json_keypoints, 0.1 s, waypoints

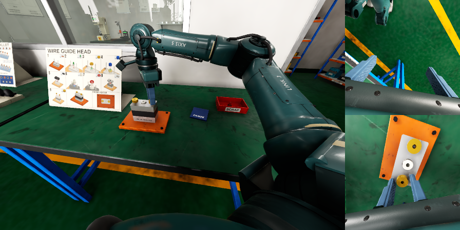R 506 -157 117, -1 0 -100, 99 -12 -1, 32. L 264 387 240, 0 0 -100, 0 100 0, 110. Base. Head -28 37. Camera 106 -41 345, 71 -37 -60, -47 -88 0
{"right": {"points": [506.5, -157.7, 236.6, 480.1, -154.3, 116.8, 531.3, -160.7, 116.5]}, "left": {"points": [264.3, 387.3, 360.1, 264.4, 452.5, 240.1, 264.3, 322.5, 240.0]}, "base": [0.0, 0.0, 0.000], "head": [-0.488, 0.646]}

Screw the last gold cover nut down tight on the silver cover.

{"right": {"points": [506.4, -156.5, 236.7, 485.2, -172.3, 116.9, 526.5, -141.3, 116.6]}, "base": [-0.2, 0.0, 0.000], "head": [-0.485, 0.645]}
